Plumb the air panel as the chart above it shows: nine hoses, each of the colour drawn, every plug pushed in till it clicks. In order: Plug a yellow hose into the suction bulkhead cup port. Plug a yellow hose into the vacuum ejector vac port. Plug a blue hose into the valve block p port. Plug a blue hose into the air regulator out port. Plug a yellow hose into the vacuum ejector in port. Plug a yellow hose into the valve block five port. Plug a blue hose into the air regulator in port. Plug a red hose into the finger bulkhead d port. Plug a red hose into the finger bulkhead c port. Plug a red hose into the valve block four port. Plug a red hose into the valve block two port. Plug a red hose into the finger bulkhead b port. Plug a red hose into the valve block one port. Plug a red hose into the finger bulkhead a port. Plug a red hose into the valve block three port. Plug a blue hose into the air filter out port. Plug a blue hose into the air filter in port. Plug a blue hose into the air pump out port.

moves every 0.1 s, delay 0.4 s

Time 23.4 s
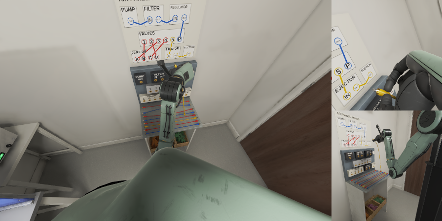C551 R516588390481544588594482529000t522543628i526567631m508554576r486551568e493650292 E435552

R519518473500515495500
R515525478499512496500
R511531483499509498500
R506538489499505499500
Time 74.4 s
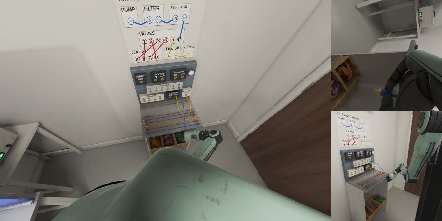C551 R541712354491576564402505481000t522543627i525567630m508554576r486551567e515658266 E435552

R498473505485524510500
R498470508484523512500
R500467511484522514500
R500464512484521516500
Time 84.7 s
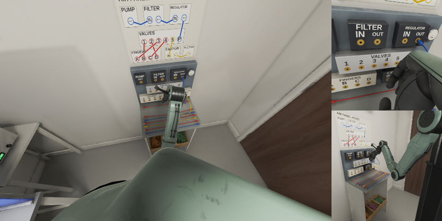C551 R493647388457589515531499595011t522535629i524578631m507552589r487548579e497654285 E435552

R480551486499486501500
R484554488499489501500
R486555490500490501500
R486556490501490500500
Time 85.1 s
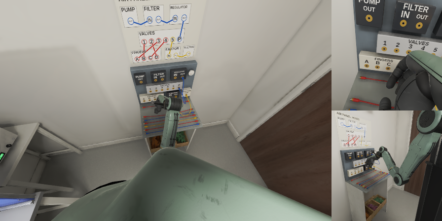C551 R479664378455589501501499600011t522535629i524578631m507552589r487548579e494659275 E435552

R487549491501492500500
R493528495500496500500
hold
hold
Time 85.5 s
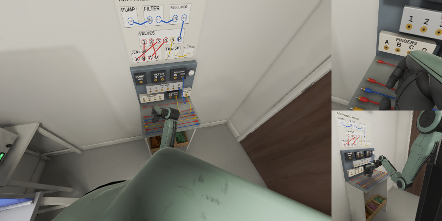C551 R473688373455589493484500599011t522535629i524578631m507552589r487548579e492662267 E435552

hold
R493510498
R486520497
R486522496500500499500
R488519497
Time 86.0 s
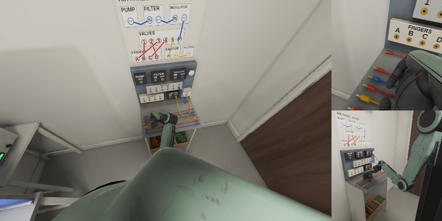C551 R471695372455589491480500598011t522535629i524578631m507552589r487548579e491662265 E435552

R491514498
R493510498
R493505498
R491502497
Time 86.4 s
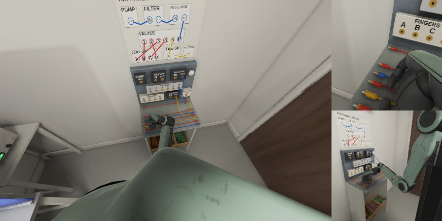C551 R466703371456589491480500598011t522535629i524578631m507552589r487548579e490663262 E435552

R491503498i499500500
R493505499
hold
Rt500499501
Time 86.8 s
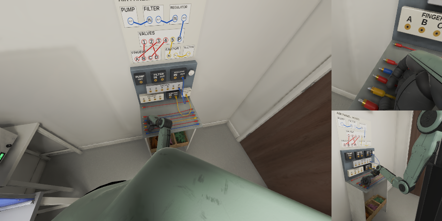C551 R462706370456589491480500598010t522535628i524578630m507552589r487548579e489664261 E435552

hold
Ri500500501r500500501
hold
hold
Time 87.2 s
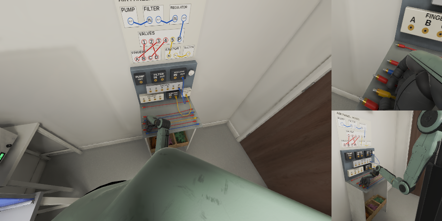C551 R460707370456589492480500598010t522536628i523577630m507552589r487548579e488664261 E435552

Ri499501501
Rr500501500
Rt500502501i500498501
Rt500505500i501495500
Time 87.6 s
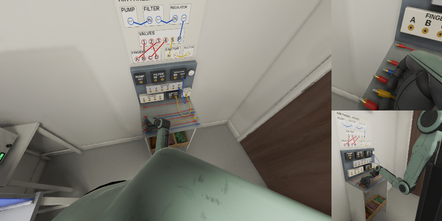C551 R460707370456589492480500598010t522535628i524577630m507552589r487548580e488664261 E435552

R499504499
Ri501495500
Ri500496500
Ri500496500
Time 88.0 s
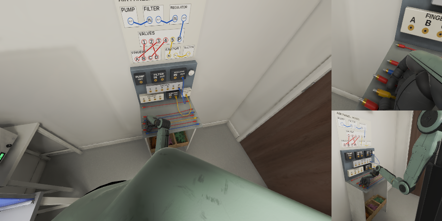C551 R460707370456589492480500598009t522536629i523576631m507552589r486549580e488664261 E435552

Rt499501501i500496501
Rt499503501i500496501
Rt499504500i500496500
Rt499502499i500498499
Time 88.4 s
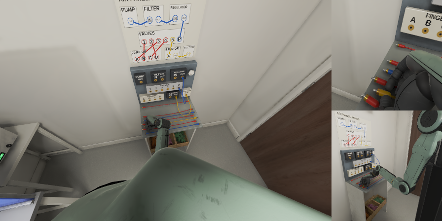C551 R460707370456589492480500598002t523540628i524571630m507552589r486549580e488664261 E435552

Rt501508496i502492496m500500498r500500497
Rt502513493i503487493m501500496r500500496
Rt502516492i503485491
Rm500500496r500500497
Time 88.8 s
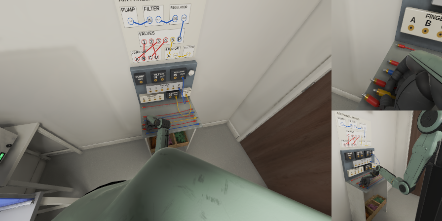C551 R460707370456589492480499598000t523542629i524568631m508552589r486549580e488664261 E435552

Rm500500496r500500497
Rm500500496r500500497
Rm500500496r500501497
hold
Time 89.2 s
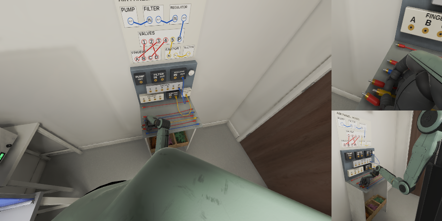C551 R460707370456589491480500598000t523543628i526567630m508552585r486549576e488664261 E435552

Ri503485492m500500496r500501497
hold
R502503500m500501498r500501497
R508504501
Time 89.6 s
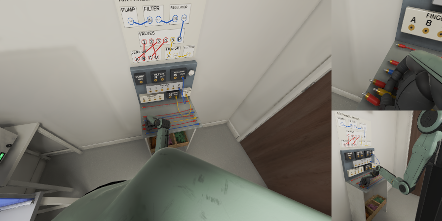C551 R460707370456589491480500598000t523543628i525567630m508552580r486550572e488664261 E435552

R512503502i503485491m500502499r500501498
R511501502
R508496502
R504489501
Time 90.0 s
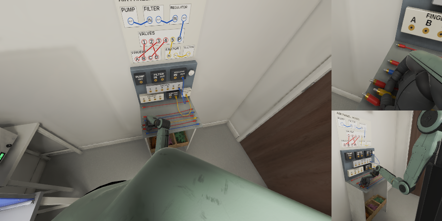C551 R461707370456589491480500598000t523543628i525567630m508553577r486551569e489664261 E435552

R501482500i502485491
R500476500t501511495i501489494m500500499r500501499
R500478500t500508497i501492496
R500488500
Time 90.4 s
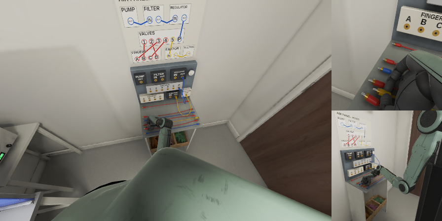C551 R465705371456589491480500598000t523543628i526567631m508554576r486552568e489663262 E435552

Rt500507497
Rm500500501r500499500
hold
hold
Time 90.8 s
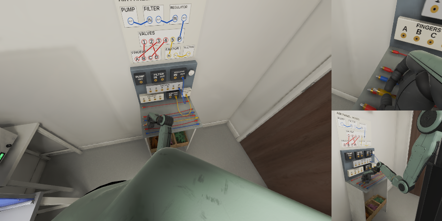C551 R465697371456589491480500598000t523543629i525567631m508554575r486552567e490663263 E435552

hold
hold
R499500501
hold
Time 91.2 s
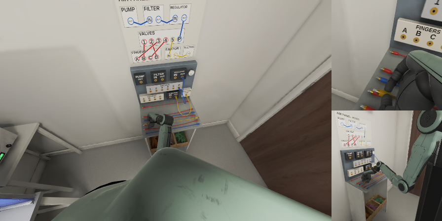C551 R465696371456589491480500598000t522543629i525567631m508554576r486552567e490663263 E435552

R500500500
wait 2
R505475505499501505500
R510449511498501510500
R513439514498501512500t502509495i502491495
R513440513497501512500t502511494i502489494
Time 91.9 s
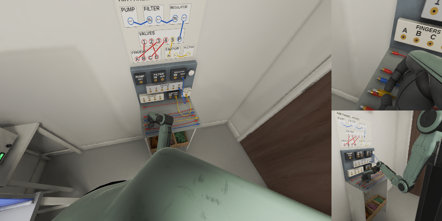C551 R465696371456589491480500598000t522543629i525567631m508554576r486552567e490663263 E435552

R512440513497501512500t502513494i502488493
R512440513497501512500t501514493i502487492
R513441513498502512500t502515492i503485491
R514441512498503512500t502516491
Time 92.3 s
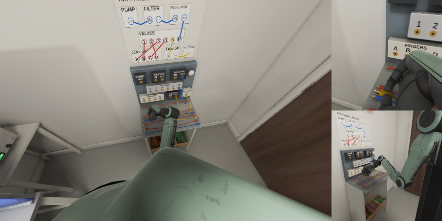C551 R469672376442581490482500598000t523543629i525567631m508554576r486552567e494659274 E435552

R515442511499504511500
R517443510500505510500t502514493i502486492
R519443509501508510500t501512494i501488493
R521443508502510509500t501511495i501489494
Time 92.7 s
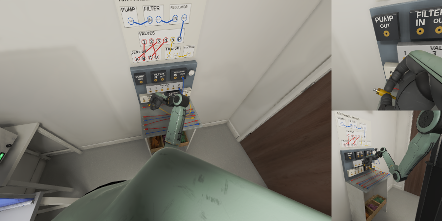C551 R474646381428569490486500599000t523543629i526567631m508554576r486552567e501653286 E435552

R521443508502511508500t501509496i502491495
R521445508502512508500t501508496i502492495
R520452506502514507500
R519459503503517506500i501492496
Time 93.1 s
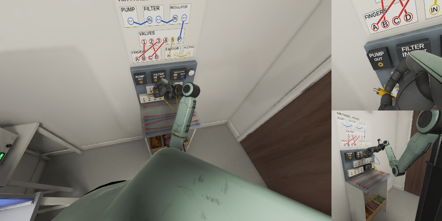C551 R482620386418558500498497600000t523543629i525567631m508554576r486552567e508646294 E435552

R516467501504522504500t501509496i501491495
R513476499503526502500t502511495i502489494
R509486498503527500500t502512494i503488493
R506494497503527498500t502514493i503487492
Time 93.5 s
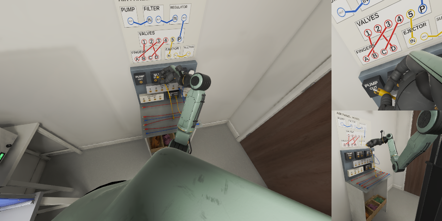C551 R491598389415549520520494598000t523543629i525567631m508554576r486552567e514642298 E435552

R506497497503526498500t502516491i502484490
R505498498502524498500
R505499498502523498500
R504499498502523498500
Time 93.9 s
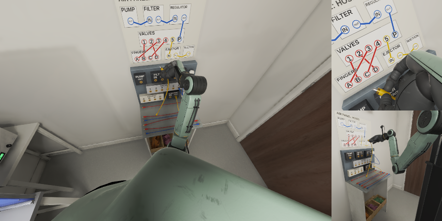C551 R497590390430547554556490582000t523543629i529567631m508554576r486552567e508646295 E435552

R505499496502523498500
R506500495502523497500
R507501493501523497500
R511502488501524497500
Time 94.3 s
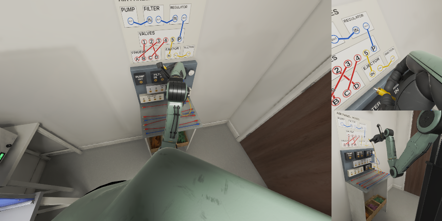C551 R500589390454545576581486557000t522543629i525567632m508554576r486552567e497649293 E435552

R515504482501524496500
R520507476501522494500
R522509472501520494500
R523513471501518495500
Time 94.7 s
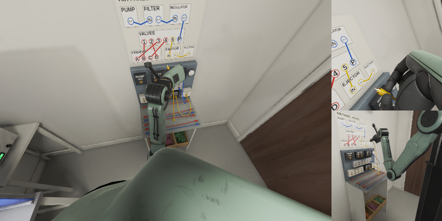C551 R506588387485544589595482525000t522543629i525567632m508554576r486552567e487651291 E435552

R521516473500515495500
R517523478499512496500
R512529483499509498500
R507536488499506499500
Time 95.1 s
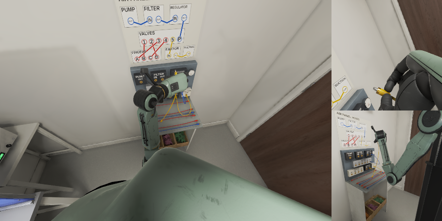C551 R516592375515541590597475496000t522543629i525567632m508554576r486552567e483656283 E435552

R504541491499503500500t502512494i502488492
R501544496498501501500t502507497i501492495m500500499r500501500
R499546501497499502500
R496548506496497502500
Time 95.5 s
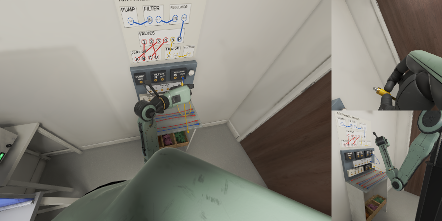C551 R523604367528541587594472483000t522543629i525567632m508554576r486552567e483661269 E435552

R493550511494496502500
R490551517493494503500t502508496i502491495m500500501r500499500
R488552522492492504500t502510495i502490494
R488553525492491504500t502512495i503488493
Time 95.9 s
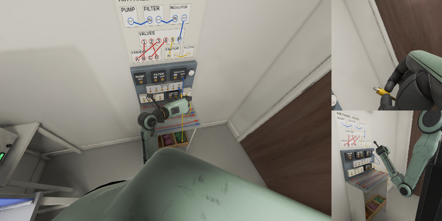C551 R522624367526545586595473485000t523543629i524567632m508554575r486552567e485665254 E435552

R488552527491491503500t502513494i503487492
R489550530490493502500t502515492i502485490
R490546535490495502500t502516491i500484489
R492542541489496501500
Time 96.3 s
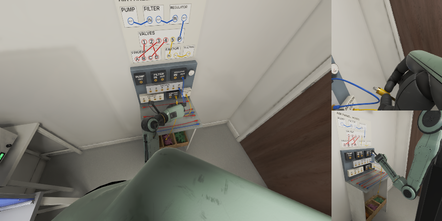C551 R517648376515555582597477498000t523543629i525567632m508554576r486552567e485666251 E435552

R493538545489498500500
R495532545490500499500
R497527543490500498500
R499523540491500498500
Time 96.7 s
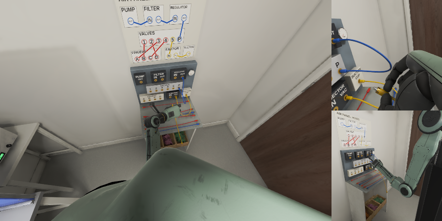C551 R513669391507567574598480509000t523543629i524567632m508554576r486552567e485664261 E435552

R501520538492500499500
R504516536493500499500
R507512533495501499500
R506506522497501500500
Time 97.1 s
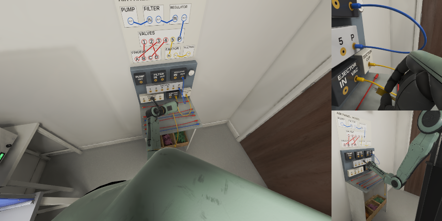C551 R511683410508577563597480512000t523543629i524567632m508554576r486552567e483657281 E435552

R503500509499500500500
hold
R501498500t502512494i503488492
Rt502507496i502492495m500500499r500501500
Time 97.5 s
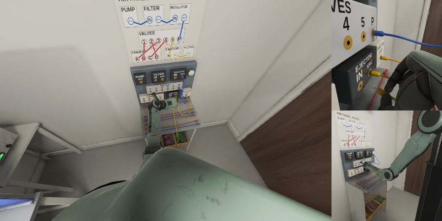C551 R514690422510582557597480513000t523543629i524567632m508554576r486552567e483647296 E435552

hold
hold
hold
hold
